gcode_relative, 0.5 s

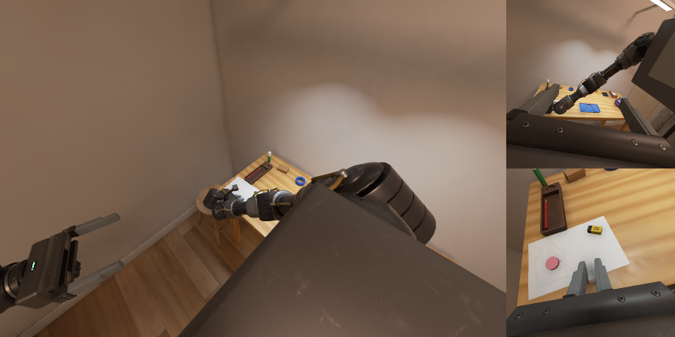R 512 -387 834, -6 -70 -71, -100 8 0, 16. L 410 48 1267, -25 -97 -7, -97 24 5, 110. Camera 105 -57 1629, 47 -50 -73, -73 -69 0

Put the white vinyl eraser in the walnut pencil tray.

T1 G91 G1 X24.9 Y-82.7 Z35.6 A0.1 B-0.1 C16.7 S13.5
